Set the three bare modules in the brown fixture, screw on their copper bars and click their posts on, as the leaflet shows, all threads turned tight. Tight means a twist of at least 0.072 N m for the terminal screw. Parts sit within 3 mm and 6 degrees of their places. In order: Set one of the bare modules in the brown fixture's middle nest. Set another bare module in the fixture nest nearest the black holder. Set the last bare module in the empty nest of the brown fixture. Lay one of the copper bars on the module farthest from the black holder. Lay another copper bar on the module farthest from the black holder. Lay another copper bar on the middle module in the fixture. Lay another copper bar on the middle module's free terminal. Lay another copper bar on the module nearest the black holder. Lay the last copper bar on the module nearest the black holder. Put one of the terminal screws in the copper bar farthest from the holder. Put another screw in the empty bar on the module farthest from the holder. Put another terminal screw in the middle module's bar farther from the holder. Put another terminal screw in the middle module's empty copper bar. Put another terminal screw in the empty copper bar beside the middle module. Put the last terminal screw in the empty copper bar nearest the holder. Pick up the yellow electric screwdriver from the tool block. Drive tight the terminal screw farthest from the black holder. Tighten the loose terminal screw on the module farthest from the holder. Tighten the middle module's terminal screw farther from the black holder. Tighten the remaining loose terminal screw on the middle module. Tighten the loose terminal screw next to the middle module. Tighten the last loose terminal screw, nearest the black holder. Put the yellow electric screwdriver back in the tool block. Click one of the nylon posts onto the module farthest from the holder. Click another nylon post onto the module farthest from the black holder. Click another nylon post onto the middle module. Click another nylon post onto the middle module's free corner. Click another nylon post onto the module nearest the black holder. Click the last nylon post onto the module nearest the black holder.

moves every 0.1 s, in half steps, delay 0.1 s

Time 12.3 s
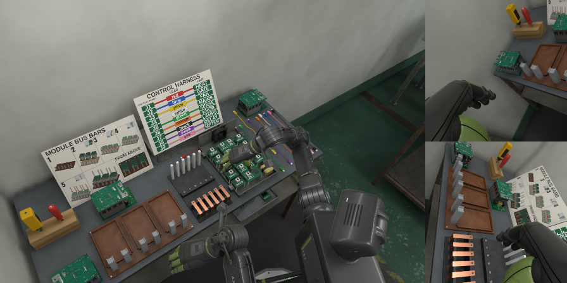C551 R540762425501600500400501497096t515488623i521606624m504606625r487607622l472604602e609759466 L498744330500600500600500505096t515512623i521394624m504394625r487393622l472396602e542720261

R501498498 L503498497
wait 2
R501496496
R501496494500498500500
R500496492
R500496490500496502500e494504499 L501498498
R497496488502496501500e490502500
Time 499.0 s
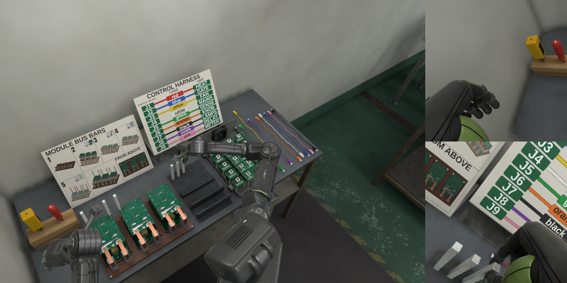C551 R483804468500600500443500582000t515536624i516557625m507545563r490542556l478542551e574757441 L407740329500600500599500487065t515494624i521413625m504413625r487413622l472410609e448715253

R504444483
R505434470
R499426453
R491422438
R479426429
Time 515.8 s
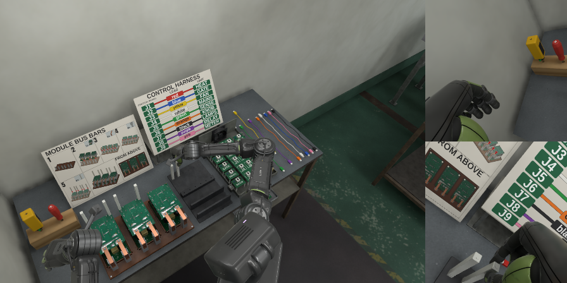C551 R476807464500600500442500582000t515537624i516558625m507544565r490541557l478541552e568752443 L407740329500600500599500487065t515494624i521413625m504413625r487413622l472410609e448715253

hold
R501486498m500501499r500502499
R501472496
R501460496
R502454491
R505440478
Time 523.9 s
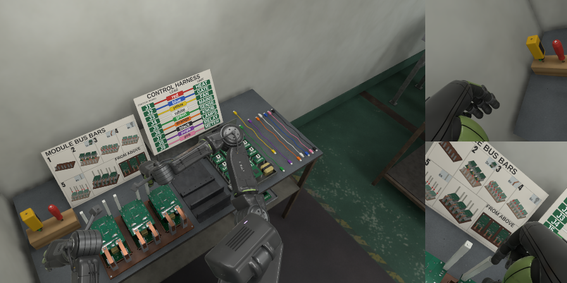C551 R450778420494600504442493581011t515528624i515564625m507544574r490540566l479539560e531730441 L408740329500600500599500487065t515494624i521413625m504413625r487413622l472410609e448715254

R502510500e500494498
R502500501i500506502
R495494512
R489492521t500501500i500504501
R492506516i500499499
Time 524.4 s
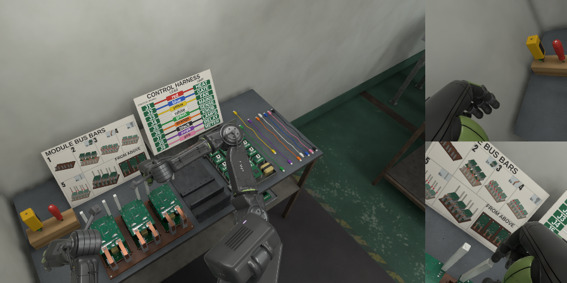C551 R449777421496600503442495581013t515528624i515569627m507544574r490540566l479539560e531729441 L407740329500600500599500487065t515494624i521413625m504413625r487413622l472410609e448715254

R498522507i500496499
R500528500i500496499
R501524498
R501512498
R501502498
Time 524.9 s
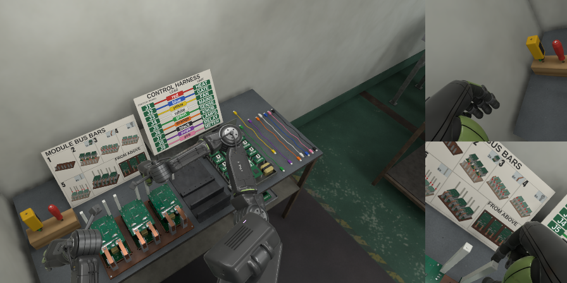C551 R448783423496600503442496581011t515529624i515565626m507544574r490540566l479539560e531732441 L407740329500600500599500487065t515494624i521413625m504413625r487413622l472410609e448715254

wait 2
Rt499504500i500494500
hold
Rt500504500i501494500
Rt500504500
Rt500504500i500499499
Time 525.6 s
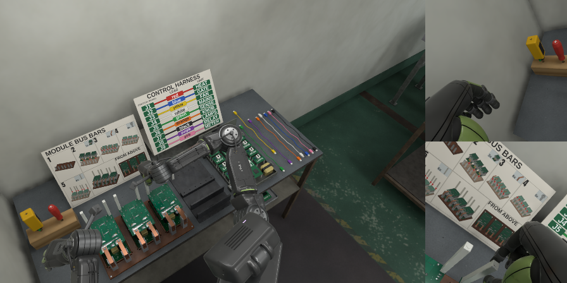C551 R448783424496600503442495581004t515533624i516560626m507544574r490540566l479539560e531732441 L407740329500600500599500487065t515494624i521413625m504413625r487413622l472410609e448715254

Rt500504500
Rt500505500
Rt500505500
Rt501503499i501496499
Rt501507497i502490497m500500498r500501498l500501498
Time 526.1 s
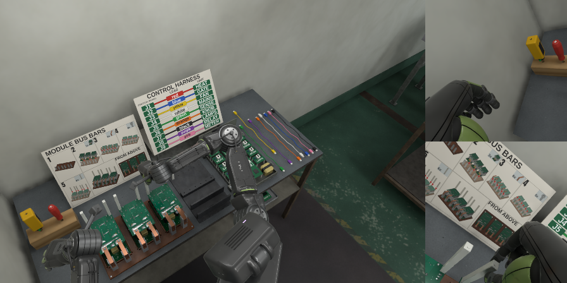C551 R448783423496600503442495581000t515538625i516561626m506544574r490540566l479539560e531732441 L407740329500600500599500487065t515494624i521413625m504413625r487413622l472410609e448715254

Rt502513495i503484495m500500497r500500497l501500497
Rt501514494i502484494
Rm500500497r500500497l501500497
R501492498t501514495m500500497r500500497
R501490498m500500497l500500497
Rm500500497r500500497l500500498
R501488496
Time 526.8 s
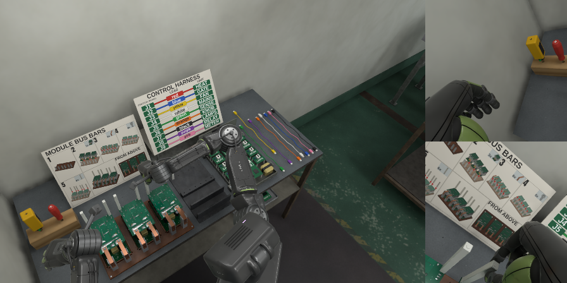C551 R448783424497600503442496581000t515538624i516558625m507544569r491540561l479539555e531732441 L407740329500600500599500487065t515494624i521413625m504413625r487413622l472410609e448715254

Rt502515495m500500497r500500497l500501498
hold
Rm500500497r499501498l500501498
hold
R501496498t501508498i501493498m500500499
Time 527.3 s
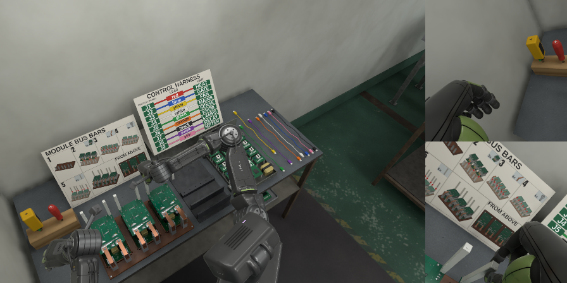C551 R448783423496600503442496581000t515537624i516558625m507544565r490540557l479540552e531732441 L407740329500600500599500487065t515494624i521413625m504413625r487413622l472410609e448715253

R501498498t500501500i500501500m500500501r501499501l500500501
R501500498t500498500i500502500
Rt500496500i500504500
Rt500491500i499506500m500500502r500500502l500500502
Rt500492500i499507500r499500503l500499504
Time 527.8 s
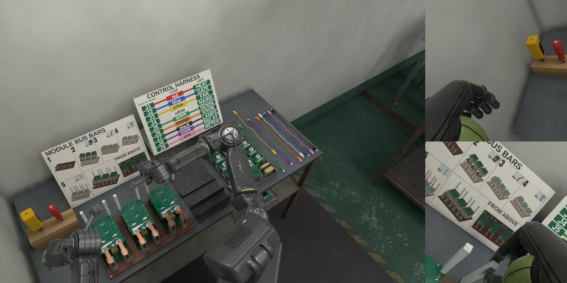C551 R448783423496600503442495581004t515535625i516562625m507544566r491540558l479540553e531732441 L407740329500600500599500487065t515494624i521413625m504413625r487413622l472410609e448715253

Rt500495500i499503500m500500502
Rm500500502l500500503
Ri500499500r500500502l500500502
R501500498m499500502r500500502
Rm499500502r500500502l500500502
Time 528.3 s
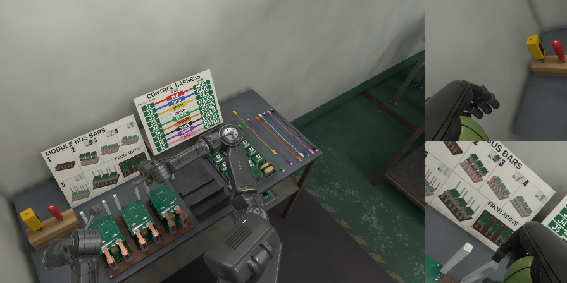C551 R448783423496600503442495581012t515528625i515566625m507544569r490539563l478540557e531732441 L407740329500600500599500487065t515494624i521413625m504413625r487413622l472410609e448715254

Rr500500502
Rm500500502r500500502l501500501
Rm500500502
R503494497m500500502r500501501l501499501
R503484497m500500502r500501501
R502470500m500500502
R506456509m500500502
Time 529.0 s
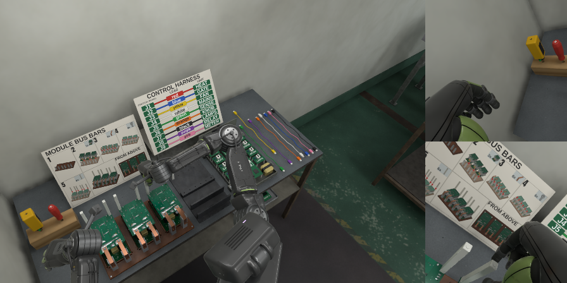C551 R448782424496600503442495581012t515528625i515566625m506544572r490540566l479539560e531731441 L407740329500600500599500487065t515494624i521413625m504413625r487413622l472410609e448715254

R514452525498500499500e523490503
R529472555497502495500e544504510
R542498580497504495500e555524514
R552522588497504495500e565538515
R557536585
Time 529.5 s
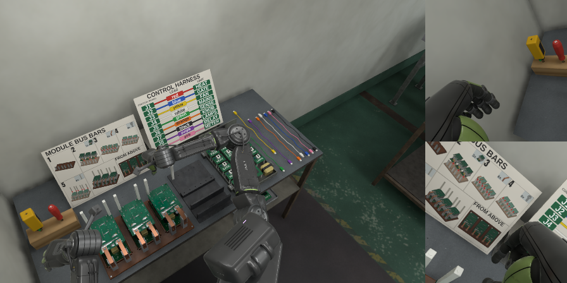C551 R453775435499600501443499582012t515528625i515566625m506543574r490540566l479539560e540733443 L407740329500600500599500487065t515494624i521413625m504413625r487413622l472410609e448715254

R558544579
R558552572
R547558559
R535562543
R520550522
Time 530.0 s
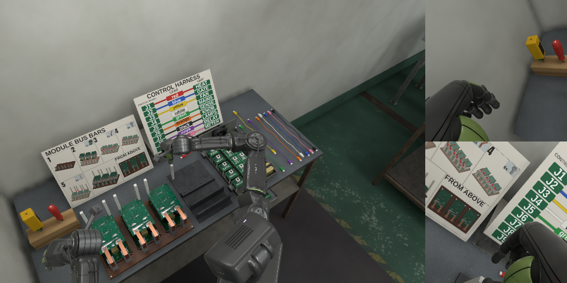C551 R468789456500600500443501582012t515528625i515566625m506543574r490540566l479539560e559746445 L408740329500600500599500487065t515494624i521413625m504413625r487413622l472410609e448715253

R508534506
R501516498
hold
hold
hold
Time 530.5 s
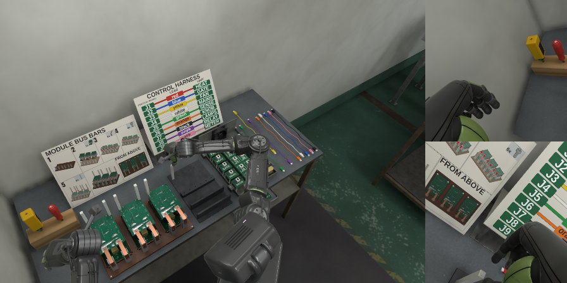C551 R470797459500600500443500582012t515528625i515566625m506543574r490540566l479539560e562749445 L407740329500600500599500487065t515494624i521413625m504413625r487413622l472410609e448715253

hold
hold
R500496498
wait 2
R501496498
hold
R501498498t500501500
R501506496t501506499i501495499l500500499
R501518496500498500500t500502500i500497500l500501500
R501528496t500505499i500496499l500500499
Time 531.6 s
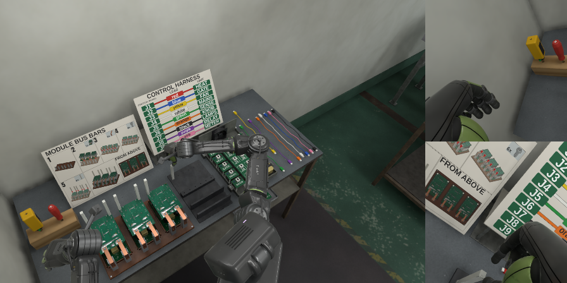C551 R470798459500600500443500582008t515531624i516564625m506543574r490540566l479539559e561749445 L407740329500600500599500487065t515494624i521413625m504413625r487413622l472410609e448715253

R501534498t500499500i500502500l500500501
R501530498i500501500
R501524498
R501512498
Rt500499500l500500499
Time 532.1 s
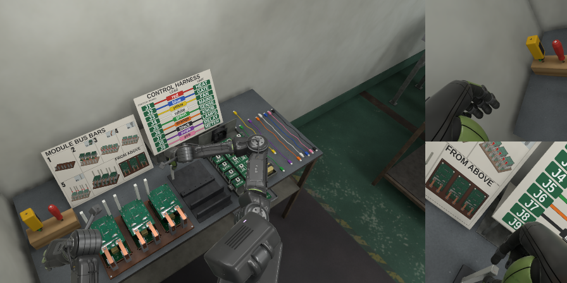C551 R470807459501600500443500582008t515531624i516564625m506544574r490540566l479539560e561749445 L407740329500600500599500487065t515494624i521413625m504413625r487413622l472410609e448715253

hold
Rt500504500i500497500
hold
Ri500497500
Rt500504500i500496500
Rt500504500
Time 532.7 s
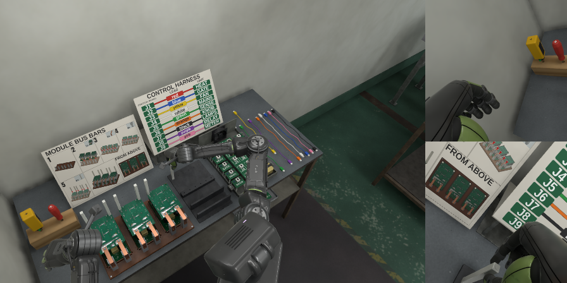C551 R470807459500600500443500582003t515534624i516561625m506544574r490540566l478539559e561749445 L407740329500600500599500487065t515494624i521413625m504413625r487413622l472410609e448715253

Ri500496500
Rt500501499i500498499
Rt500505498i501494498m500500499r500500499l500500499
Rt501511496i502490496m500500497r500500497l501500497
Rt501512496i502489496
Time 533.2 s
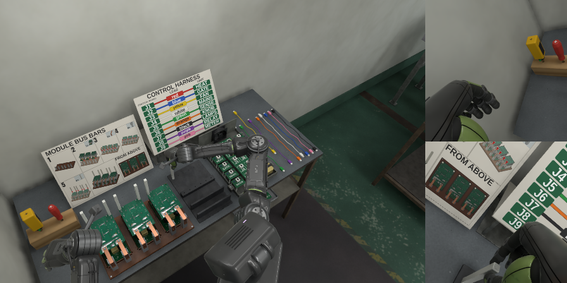C551 R470807459500600500443500582000t515536624i516558625m506544574r490540565l478539559e561749445 L407740329500600500599500487065t515494624i521413625m504413625r487413622l472410609e448715253

Rt501512496m500500497r500500497l501501497
Rm500500497r500500497l501501497
Rm500500497
Rm500500497r500500497l500500498
Rm500500497r500500497l500500498
hold
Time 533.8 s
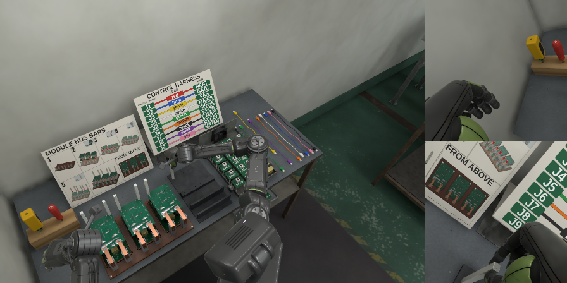C551 R470807459500600500443500582000t515537624i516558625m506544569r490540560l479540554e561749445 L407740329500600500599500487065t515494624i521413625m504413625r487413622l472410609e448715253

Rm500500497r500501498l500501498
hold
hold
R501486498t502511496m500501498r499501499l500501499
R501474498
R501464496
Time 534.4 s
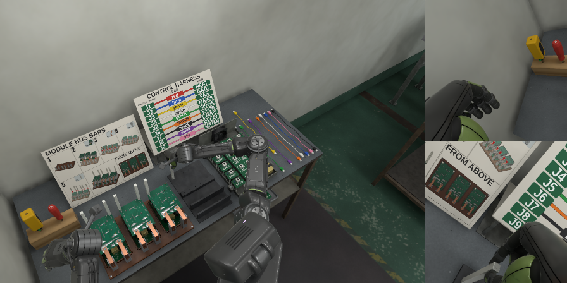C551 R470806459500600500443500582000t515537624i516558625m506544565r490541557l479541552e561749445 L407740329500600500599500487065t515494624i521413625m504413625r487413622l472410609e448715253

R502458493m500500499r500501499
R505448485
R506438472
R504426456
R499420443500502500500
